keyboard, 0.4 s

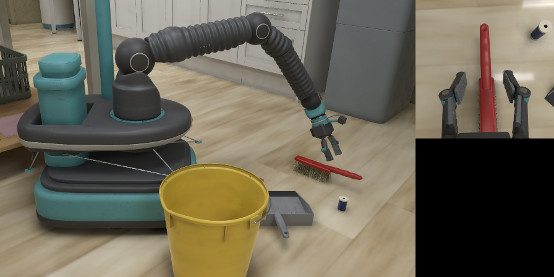R 518 677 1371, 42 83 -38, -67 0 -74, 60. Camera 798, 2 42 91, 100 -4 0

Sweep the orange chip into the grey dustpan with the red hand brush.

> d16 f33 s15
